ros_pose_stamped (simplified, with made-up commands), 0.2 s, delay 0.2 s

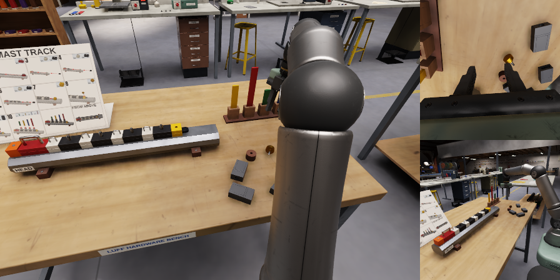R 529 -165 968, -8 18 -98, -93 -36 1, 50. Base. Head -10 41. Camera 16 136 1330, 74 -13 -66, -17 -99 0
pose: {position: {x: 0.5292, y: -0.1647, z: 0.9679}, orientation: {x: -0.822, y: 0.561, z: 0.085, w: 0.054}}
gripper: {position: 0.0496}
base: {forward: 0.0000, left: 0.0000, turn_left: 0.000}
head: {pan: -0.168, tilt: 0.714}

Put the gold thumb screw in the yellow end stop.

pose: {position: {x: 0.4850, y: -0.1490, z: 0.9442}, orientation: {x: -0.907, y: 0.342, z: 0.232, w: 0.083}}
base: {forward: 0.0000, left: 0.0003, turn_left: 0.000}
